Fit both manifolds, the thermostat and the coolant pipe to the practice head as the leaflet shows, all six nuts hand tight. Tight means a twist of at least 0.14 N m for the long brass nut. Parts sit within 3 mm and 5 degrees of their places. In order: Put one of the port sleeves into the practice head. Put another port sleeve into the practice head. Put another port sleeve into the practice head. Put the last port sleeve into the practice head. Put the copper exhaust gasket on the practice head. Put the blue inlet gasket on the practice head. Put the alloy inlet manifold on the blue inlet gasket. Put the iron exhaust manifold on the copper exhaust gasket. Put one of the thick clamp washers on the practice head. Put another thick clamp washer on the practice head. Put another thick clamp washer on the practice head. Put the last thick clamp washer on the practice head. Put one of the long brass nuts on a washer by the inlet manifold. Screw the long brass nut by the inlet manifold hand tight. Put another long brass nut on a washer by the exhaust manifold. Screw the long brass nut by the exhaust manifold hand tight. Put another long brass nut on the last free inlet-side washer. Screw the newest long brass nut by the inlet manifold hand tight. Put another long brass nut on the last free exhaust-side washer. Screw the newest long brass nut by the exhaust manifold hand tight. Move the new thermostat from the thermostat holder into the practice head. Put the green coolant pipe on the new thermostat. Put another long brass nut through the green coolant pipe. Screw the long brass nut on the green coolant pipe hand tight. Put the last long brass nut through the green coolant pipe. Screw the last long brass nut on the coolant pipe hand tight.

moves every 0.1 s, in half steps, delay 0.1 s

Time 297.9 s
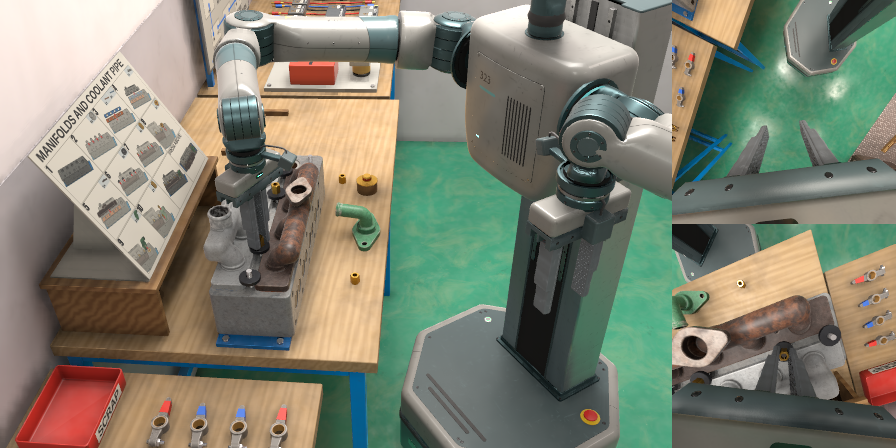C537 R453708512500600500434500425017e449640597 L570674430500600500589500546058e645631399

R500498503501652501500
R500498503501652501500e503484494
R500498503501652501500
R500498503499652501500
R500498503499650501500
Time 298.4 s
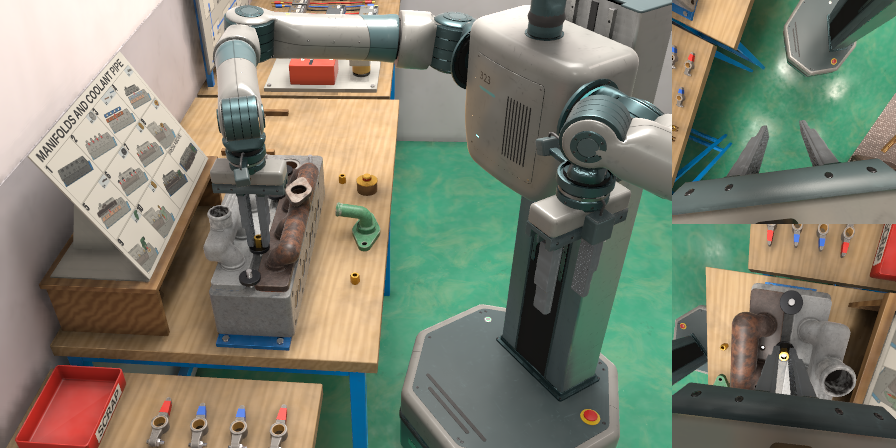C537 R453708512500600500403500523017e449637597 L570674430500600500589500546058e645631399

R500498503500650503500
R500498503500650503500
R500498503500652503500e503484494
R500498503500652500500
R501498501500652500500
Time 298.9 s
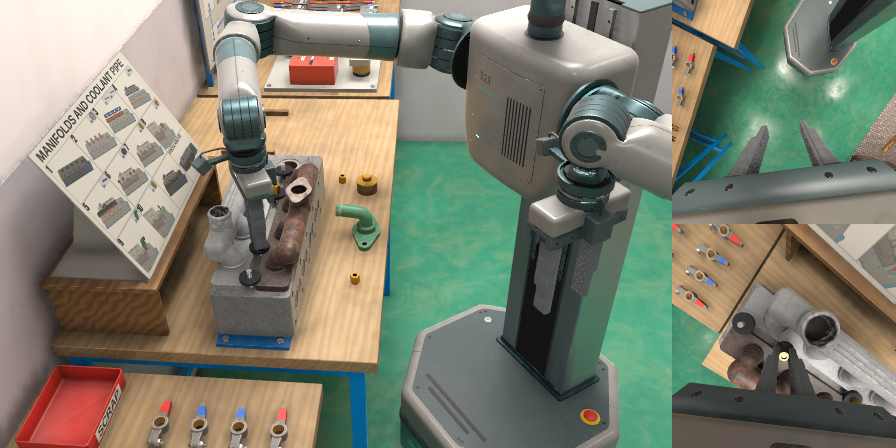C537 R452708512500600500474500596017e449635597 L570674430500600500589500546058e645631399

R501498501500652500500
R501498501500652500500e504480493
R501498501500618500500
R501498501500574500500
R500498503
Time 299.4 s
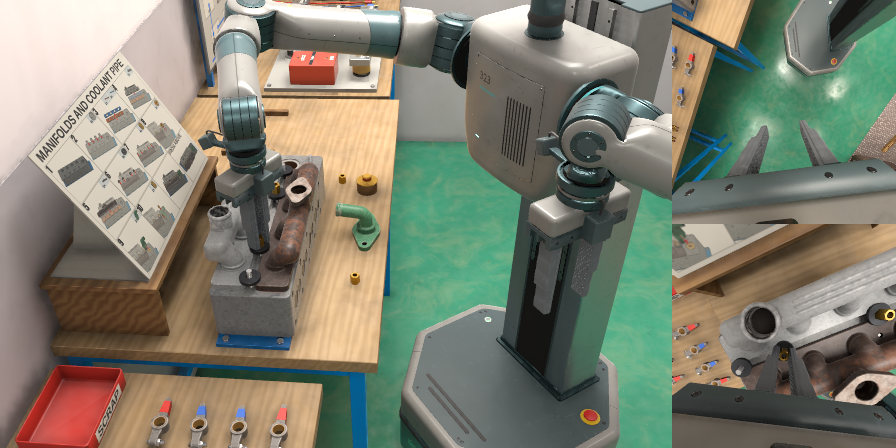C537 R453708511500600500565500576017e450631596 L570674430500600500589500546058e645631399

hold
hold
hold
R500498503500526500500
R500498503500548500500
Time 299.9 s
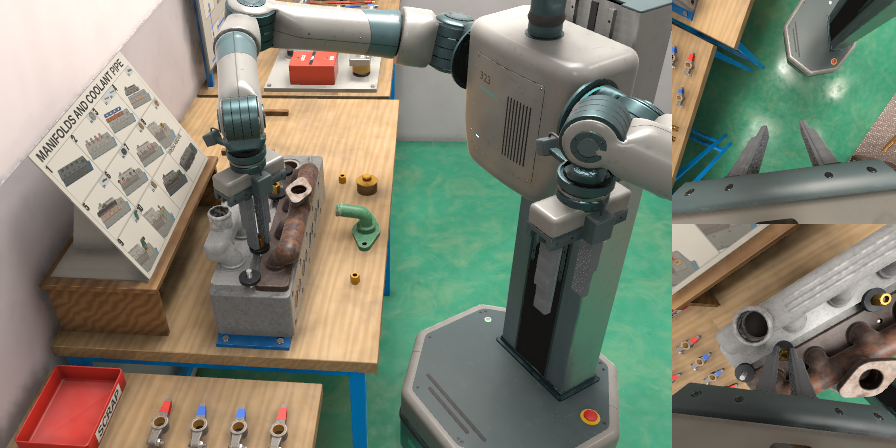C537 R453708511500600500572500569017e450631596 L570674430500600500589500546058e645631399

R500498503500548500500
hold
hold
hold
hold
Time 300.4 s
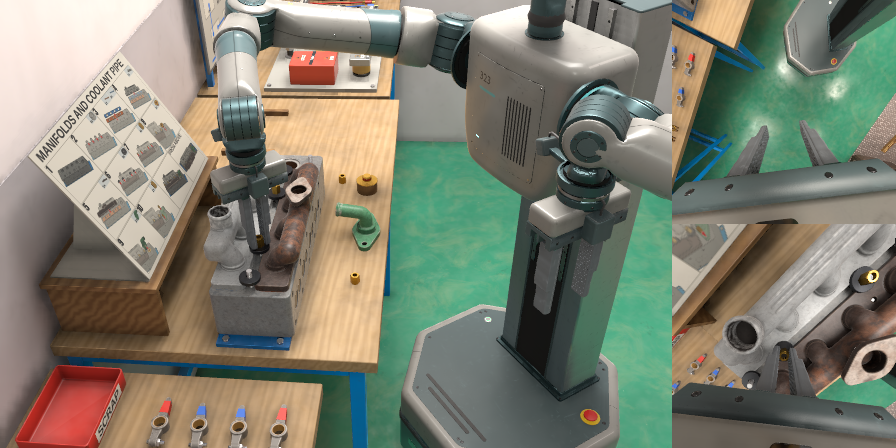C537 R453708512500600500586500551016e450630596 L570674430500600500589500546058e645631399

hold
R501498501500502500515
R501498501500502500512
hold
hold
R502480504
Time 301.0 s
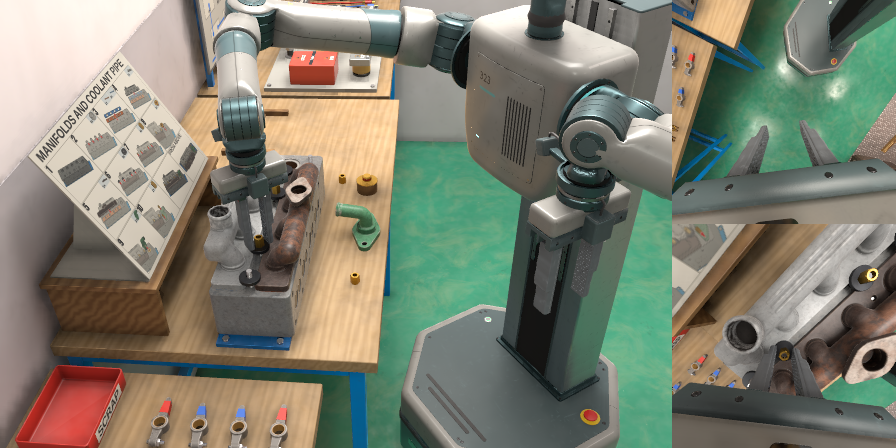C537 R453708511500600500586500551028e450630596 L570674430500600500589500546058e645631399

R502448504500498500500
R501406511499488501500
R501370525499472501500
R501362552500452500500
R502374583500432500500
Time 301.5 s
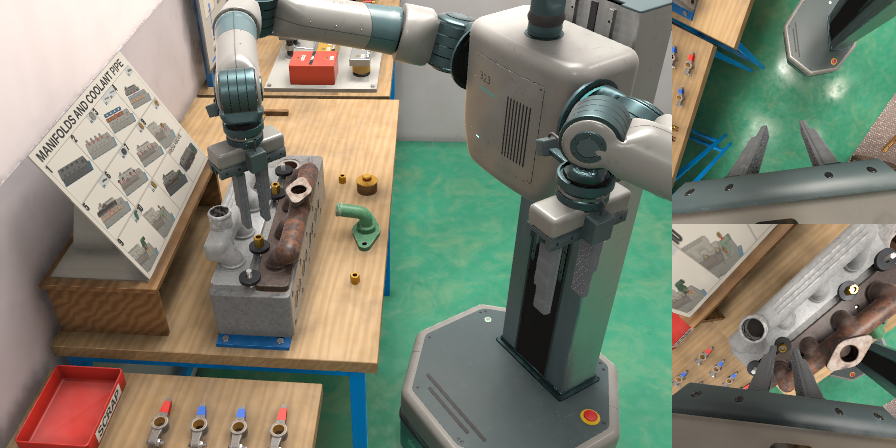C537 R453693513500600500581501558028e451624598 L570674429500600500589500546058e645631399

R504410614501416499500
R505452637501408499500
R504492647501406499500
R503520651501404499500e513540640
R504536650503404500512
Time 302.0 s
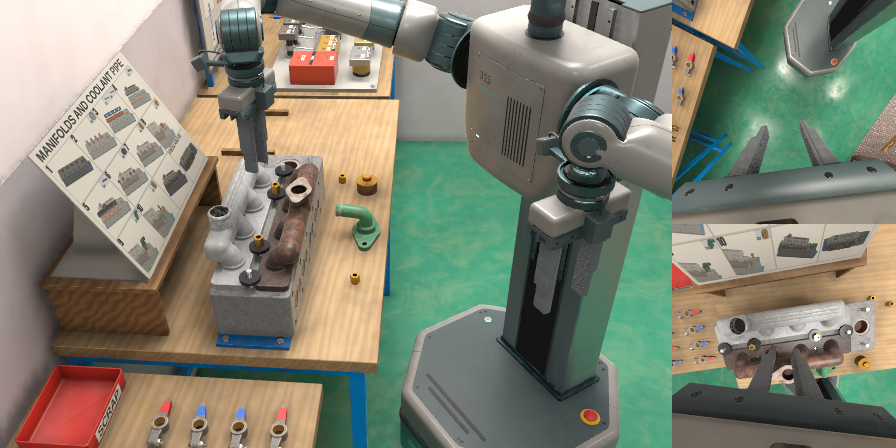C537 R453679538500600499534501594028e453620620 L570674430500600500589500546058e645631399

R504544650503404500500
R505546648501404499500
R505548648501404499500
R505548648501404499500
R505548648500404500500e570550634
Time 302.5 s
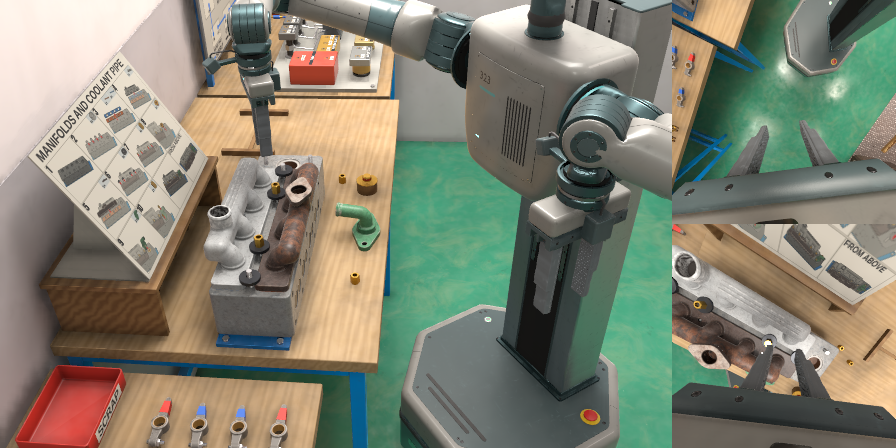C537 R453689568500600500467500594040e459631649 L569674430500600500589500546058e645631399

R505548648500406500500
R505548648501406499500
R504546647503404500500
R505546646503404500500
R505546646500404500500
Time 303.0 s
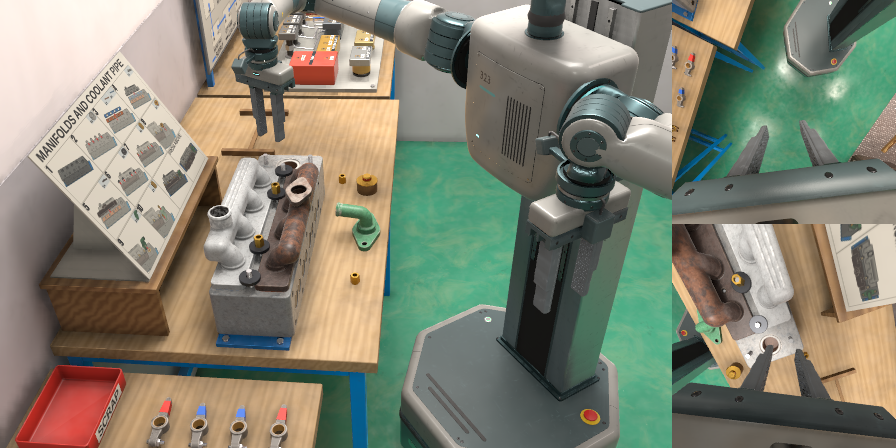C537 R454699598500600500415500553040e476642677 L569674430500600500589500546058e645631399

R507546647500404500500
R505552648500408500500
R505562648501416501500
R504584629503434500500
R503610589503456500500
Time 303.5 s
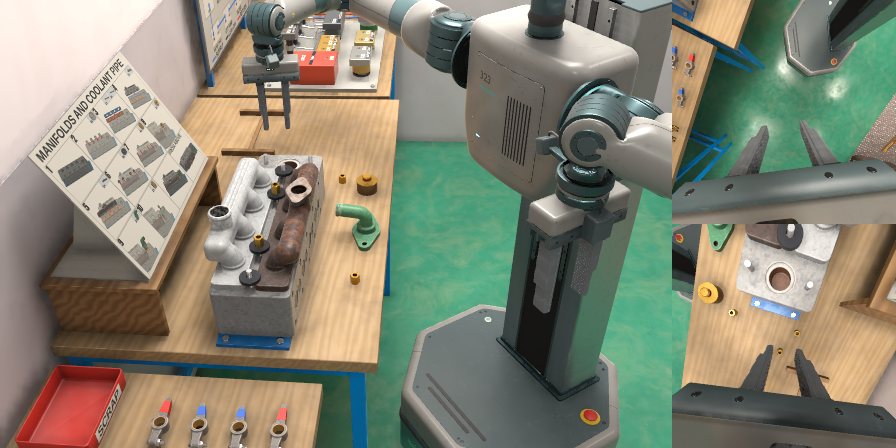C537 R454710628500600499400500491040e500650697 L569674430500600500589500546058e645631399

R504616549501476501500
R502600521e512510505 Le497498500
R503568508
R501536501
R501514501
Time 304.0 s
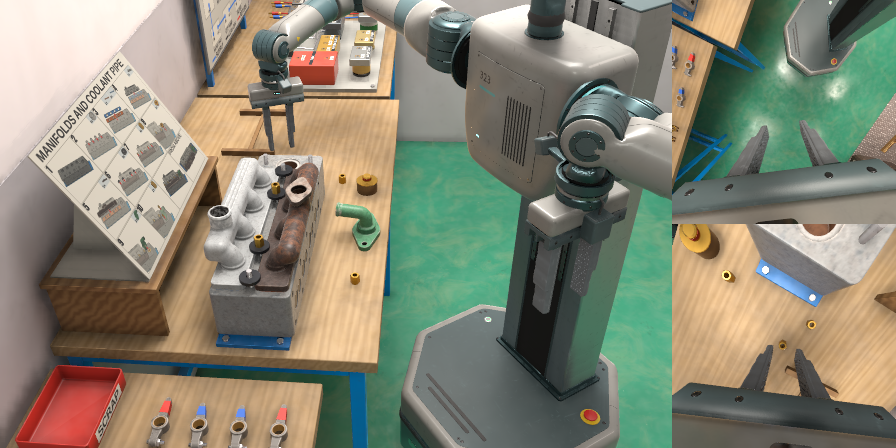C537 R454730637500600500403500476040e509652702 L569674430500600500589500546058e645631399

R503502500500500500500
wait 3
R500498500
R500498500500496500500
R500500500500482500500
R503504500500462500500
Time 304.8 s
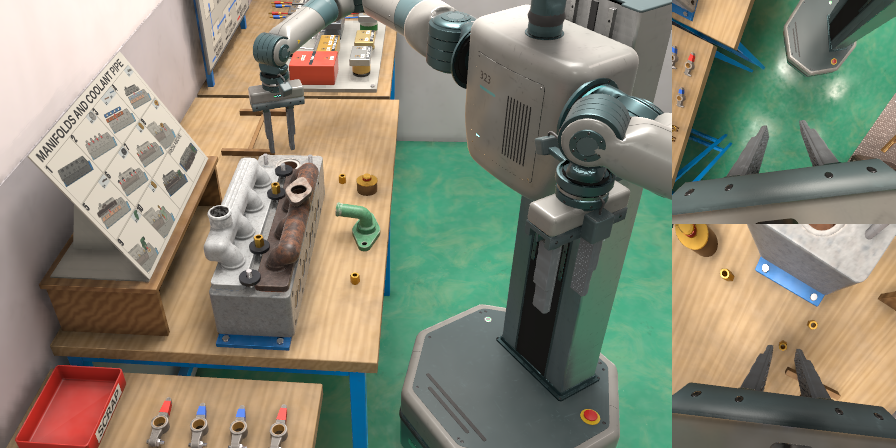C537 R454731637500600500403500476040e508652701 L569674430500600500589500546058e645631399

R503508500500444500500
R503510500500432500500
R504510501500426500500
R503508500500424500500
R503508500500422500500
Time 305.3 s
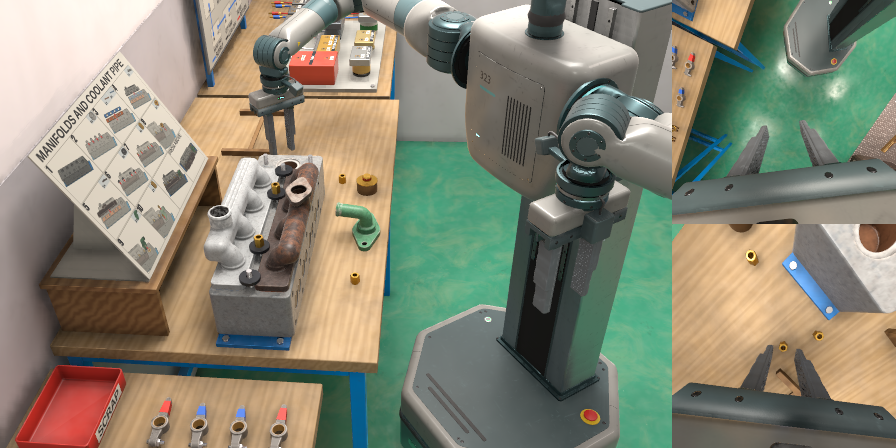C537 R455733637500600500419500442040e508652701 L569674430500600500589500546058e645631399

R503510500500422500500
R503512500500422500500
R503514500500424500500
R504520501500434500500
R503528500500448500500
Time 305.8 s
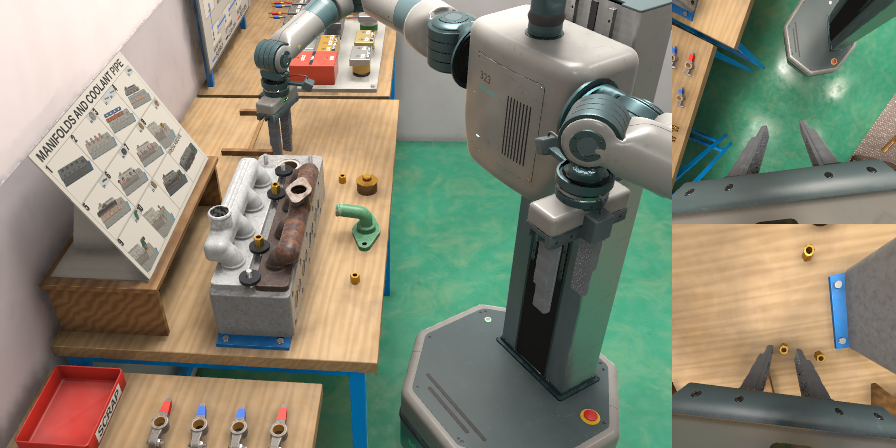C537 R455735637500600500461500408040e508652701 L569674430500600500589500546058e645631399

R503532500500468500500
R503530500
R501520501
R501510501500498500460
hold
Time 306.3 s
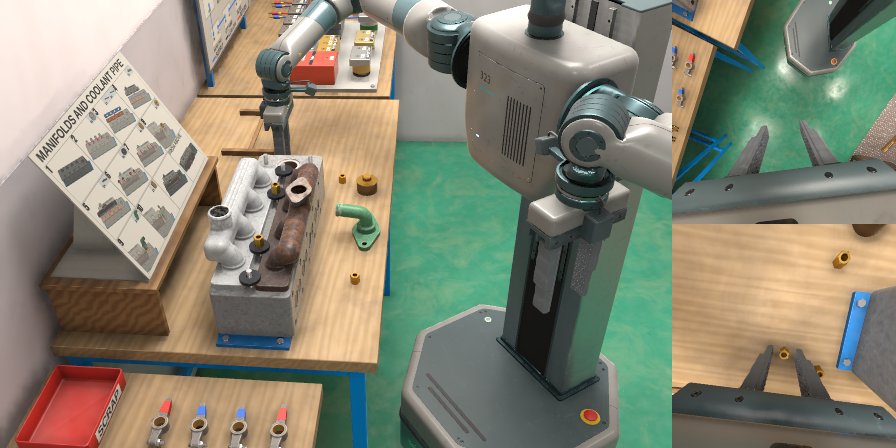C537 R455741637500600500484500401040e506652700 L569674430500600500589500546058e645631399

hold
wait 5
R503500497
hold
hold
hold
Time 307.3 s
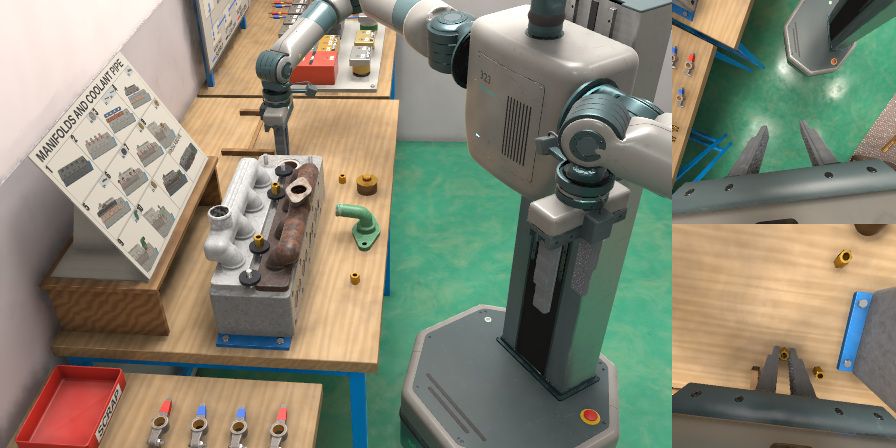C537 R455742637500600500485500401016e506652700 L569674430500600500589500546058e645631399

R504468498500498500500e509504502
R504436493500490500500e513502504
R503398476499470501500e501500501
R505378456500448500500e480496490
R508380426500430500500
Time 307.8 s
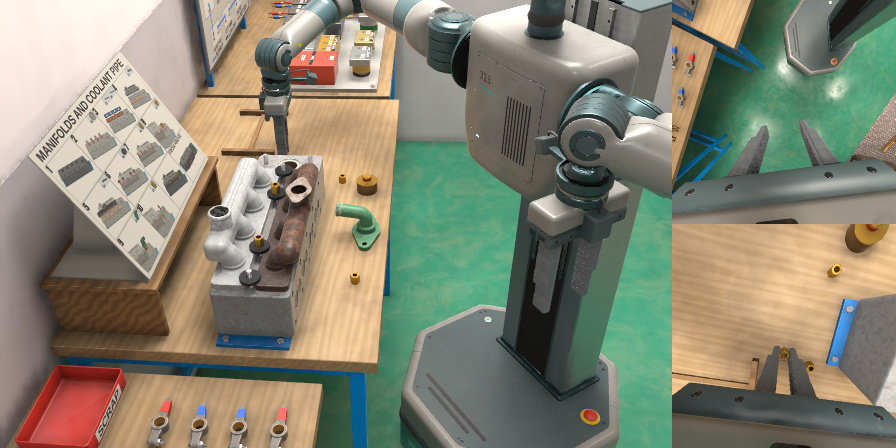C537 R455731634500600500494500400016e507652701 L569674430500600500589500546058e645631399

R511390399501420499500
R511406378501414499500
R514418366501412499500
R513426361500412500500e386468412
R515430359500412500500e385458398
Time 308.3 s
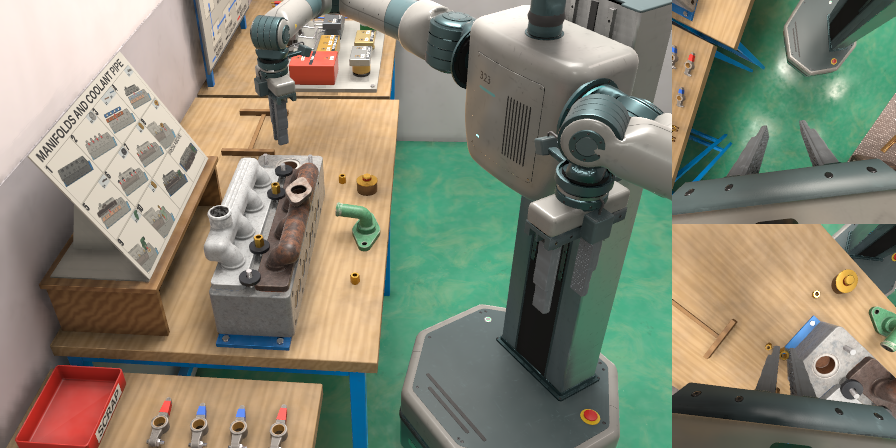C537 R457711612500600500549500413016e492649692 L569674430500600500589500546058e645631399

R515430359499414499500
R515434362499420499500
R514458378499438499500
R512486400500460500500
R508514437499478501500
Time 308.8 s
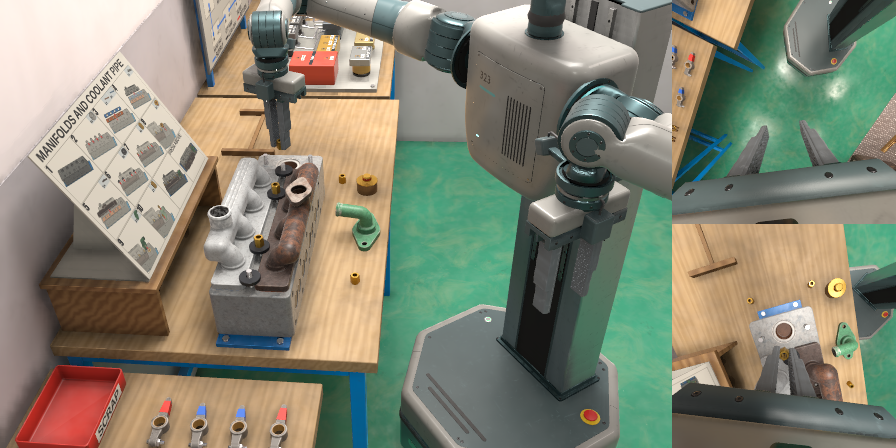C537 R460699584500600501588500452016e470641670 L569674430500600500589500546058e645631399

R504530469
R502528491
hold
hold
hold
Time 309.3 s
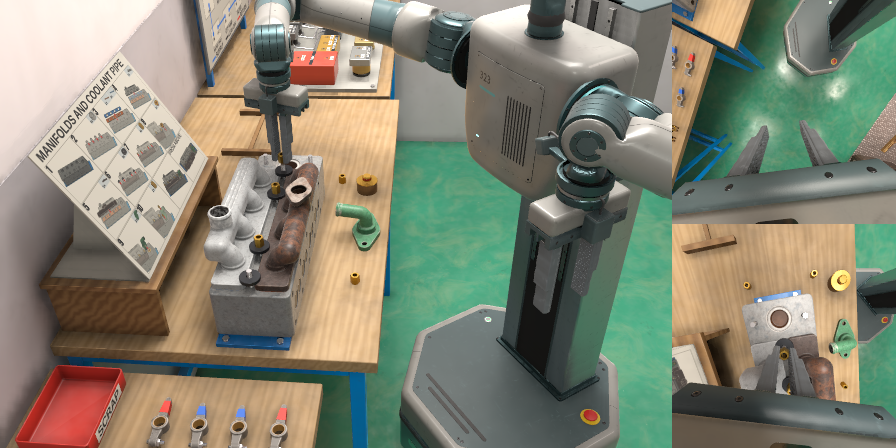C537 R460703578500600500591500458016e465642663 L569674430500600500589500546058e645631399

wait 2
R501500501
R500502500
R500504500
R500508500
R501510501
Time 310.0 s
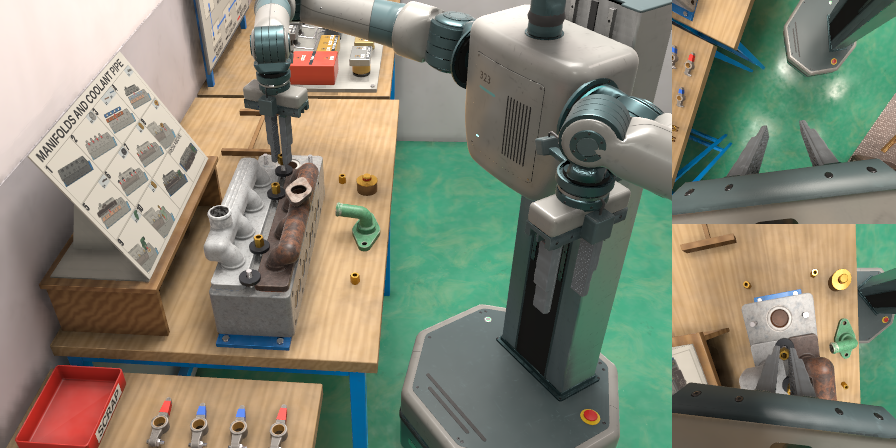C537 R460704578499600500591500458016e465642663 L569674430500600500589500546058e645631399

R501510501
R501510501
R501512501e500496497
Re500496500
hold
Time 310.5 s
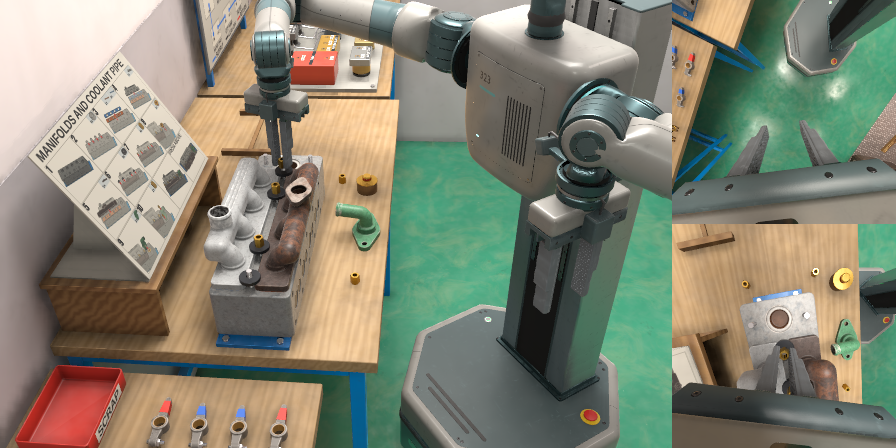C537 R460706578500600500591500458017e465643663 L569674430500600500589500546058e645631399

hold
hold
R501500499500548500500
R501500499500594500500
R501500499500630500500
R501500499500642500500e499496499
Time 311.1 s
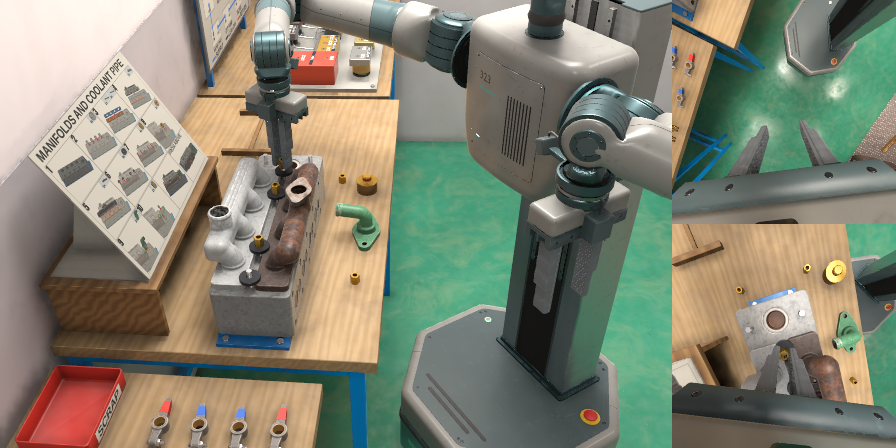C537 R460706578500600500580500440016e465642663 L569674430500600500589500546058e645631399

R501500499499646501500
R501500499499648501500
R501500499499648501500e500496500
R501500499499648501500
R501500499499648501500e500492497
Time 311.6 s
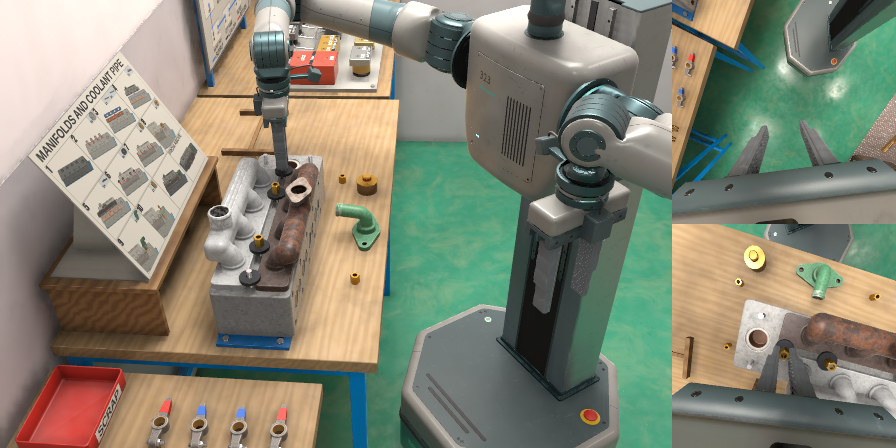C537 R460706579500600500491500400016e465642663 L569674430500600500589500546058e645631399

R501500499499650501500
R503500497499650501500
R503500497499650501500e498494493
R501500496499648501500
R501500496499648501500
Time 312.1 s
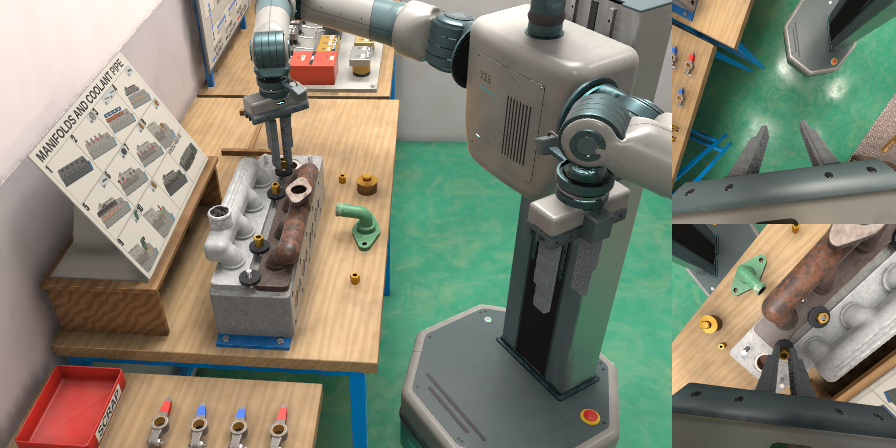C537 R460706579500600500409500459016e466641663 L569674430500600500589500546058e645631399

R501500496499648501500e498496496
R500500497499648501500
R500500497499648501500e500494497
R500500497499648501500
R500500497499650501500e500494497
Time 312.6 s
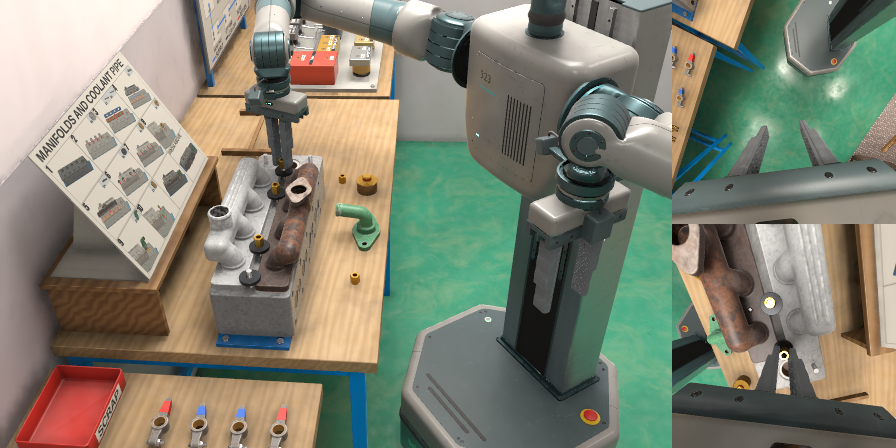C537 R461706579501600500419500558016e466640663 L570674430500600500589500546058e645631399

R500500497500650503500
R500500497500650503500
R500500497500648503500e498492496
R499500499499648501500
R499500499499648501500
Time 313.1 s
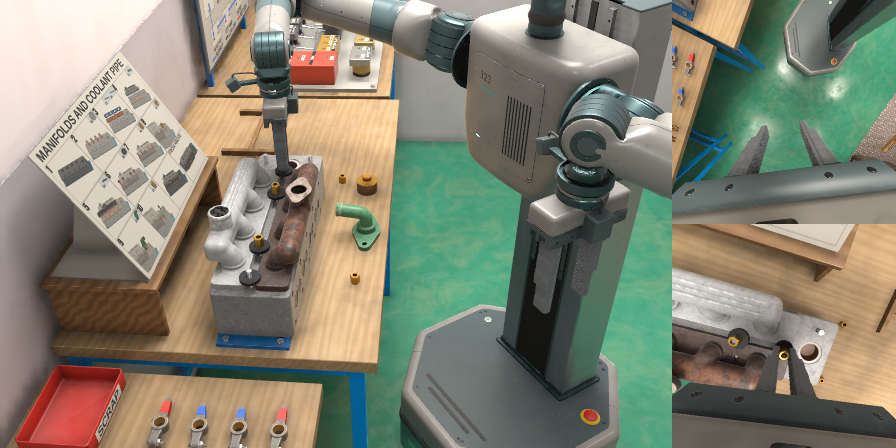C537 R461707579500600500510500599016e466639663 L569674430500600500589500546058e645631399

R499500499500650500500e498492493
R499500499501642501500
R499500499500602503500
R499500499501556501500
hold
